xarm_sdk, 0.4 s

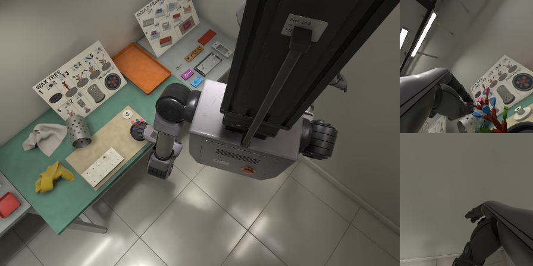R 584 -423 273, 6 -1 -100, 56 -83 4, 96, tips 15 -12 123, 26 105 124, 5 106 125, -16 106 122, -40 102 103. L 142 482 124, 12 88 -46, -14 -45 -88, 0, tips 14 -39 125, 21 -51 126, 5 -44 66, -12 -41 59, -28 -39 53. Base. Camera -347 65 1432, 39 7 -92, 27 -96 4
right.set_servo_cartesian([583.8, -423.3, 272.9, 177.5, -2.6, 34.0])
right.set_gripper_position(850)
right.move_thumb(15.0, -12.0, 123.1)
right.move_index(25.9, 105.4, 124.4)
right.move_middle(5.0, 106.3, 125.3)
right.move_ring(-16.1, 106.2, 121.7)
right.move_little(-39.7, 102.0, 103.2)
left.set_servo_cartesian([141.8, 482.0, 123.5, -117.7, 3.7, -9.8])
left.set_gripper_position(0)
left.move_thumb(14.2, -38.5, 125.0)
left.move_index(20.7, -51.0, 125.8)
left.move_middle(5.0, -43.6, 66.3)
left.move_ring(-11.6, -41.3, 59.4)
left.move_little(-27.5, -39.4, 53.1)
base.move(0.0, 0.0, 0.0)

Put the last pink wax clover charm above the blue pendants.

right.set_servo_cartesian([584.0, -423.3, 273.1, 177.5, -2.6, 34.1])
left.set_servo_cartesian([141.0, 481.4, 122.0, -115.8, 1.6, -9.7])
left.move_thumb(16.2, -43.0, 124.0)
left.move_index(20.7, -48.5, 124.8)
left.move_middle(5.0, -43.6, 66.2)
left.move_ring(-11.4, -41.4, 59.3)
left.move_little(-27.3, -39.5, 53.0)
